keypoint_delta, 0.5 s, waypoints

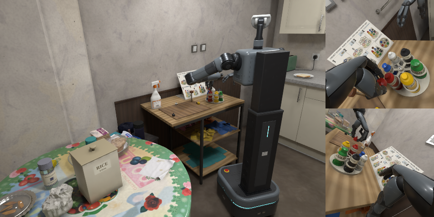R 689 628 2228, -29 96 1, -96 -29 6, 96, tips 17 -13 122, 29 106 123, 6 107 125, -18 107 121. L 435 608 1999, -1 100 0, 15 0 -99, 20, tips 17 -25 124, 25 -62 125, 6 -62 124, -13 -42 57. Base. Camera 762, -2 37 93, 100 5 0

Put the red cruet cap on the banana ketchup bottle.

R500500500496499500504501499t500500501i500500500m500500500r500500500 L513503528498501514503501485t500492498i500503499m500503499r500499500 B500500500
